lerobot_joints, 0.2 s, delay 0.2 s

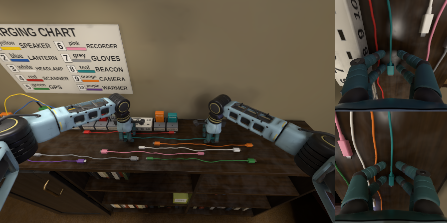R joints 68 37 -79 78 73 -84 41, 541 -207 15, 0 -1 -100, 100 -1 0, 18, tips 19 -18 131, 19 17 131, -19 18 131, -19 -18 131. L joints 82 34 -100 75 86 -74 40, 549 196 15, 0 0 -100, -100 3 0, 23, tips 19 19 131, 19 -20 131, -19 -20 131, -19 20 131. Torso joints 871. Base. Head 0 43. Camera 136 0 577, 73 0 -68, 0 -100 0
{"right_j1.pos": 68.4, "right_j2.pos": 37.1, "right_j3.pos": -79.4, "right_j4.pos": 78.0, "right_j5.pos": 73.3, "right_j6.pos": -83.7, "right_j7.pos": 40.6, "right_grip.pos": 16, "right_thumb_x.pos": 18.6, "right_thumb_y.pos": -17.6, "right_thumb_z.pos": 131.0, "right_index_x.pos": 18.6, "right_index_y.pos": 16.9, "right_index_z.pos": 131.0, "right_middle_x.pos": -18.6, "right_middle_y.pos": 17.9, "right_middle_z.pos": 131.3, "right_ring_x.pos": -18.6, "right_ring_y.pos": -18.1, "right_ring_z.pos": 131.1, "left_j1.pos": 81.7, "left_j2.pos": 34.5, "left_j3.pos": -99.7, "left_j4.pos": 75.1, "left_j5.pos": 86.5, "left_j6.pos": -74.2, "left_j7.pos": 40.3, "left_grip.pos": 20, "left_thumb_x.pos": 18.6, "left_thumb_y.pos": 19.3, "left_thumb_z.pos": 130.8, "left_index_x.pos": 18.6, "left_index_y.pos": -19.7, "left_index_z.pos": 131.0, "left_middle_x.pos": -18.6, "left_middle_y.pos": -19.6, "left_middle_z.pos": 131.0, "left_ring_x.pos": -18.6, "left_ring_y.pos": 19.6, "left_ring_z.pos": 131.1, "t1.pos": 871.0, "forward.pos": 0.0, "left.pos": 0.0, "turn_left.pos": 0.0, "pan.pos": 0.1, "tilt.pos": 43.0}

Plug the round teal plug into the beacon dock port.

{"right_j1.pos": 68.3, "right_j2.pos": 36.8, "right_j3.pos": -79.5, "right_j4.pos": 77.4, "right_j5.pos": 73.3, "right_j6.pos": -83.6, "right_j7.pos": 40.3, "right_grip.pos": 8, "right_thumb_x.pos": 18.6, "right_thumb_y.pos": -12.6, "right_thumb_z.pos": 131.0, "right_index_x.pos": 18.6, "right_index_y.pos": 11.8, "right_index_z.pos": 131.0, "right_middle_x.pos": -18.6, "right_middle_y.pos": 12.8, "right_middle_z.pos": 131.2, "right_ring_x.pos": -18.6, "right_ring_y.pos": -13.1, "right_ring_z.pos": 131.1, "left_j1.pos": 81.5, "left_j2.pos": 34.3, "left_j3.pos": -99.7, "left_j4.pos": 74.8, "left_j5.pos": 86.5, "left_j6.pos": -74.1, "left_j7.pos": 40.1, "left_grip.pos": 12, "left_thumb_x.pos": 18.6, "left_thumb_y.pos": 15.4, "left_thumb_z.pos": 130.8, "left_index_x.pos": 18.6, "left_index_y.pos": -14.6, "left_index_z.pos": 131.0, "left_middle_x.pos": -18.6, "left_middle_y.pos": -14.6, "left_middle_z.pos": 131.0, "left_ring_x.pos": -18.6, "left_ring_y.pos": 14.7, "left_ring_z.pos": 131.1, "t1.pos": 870.6, "forward.pos": 0.0, "left.pos": -0.2, "turn_left.pos": 0.0, "pan.pos": 0.1, "tilt.pos": 43.0}
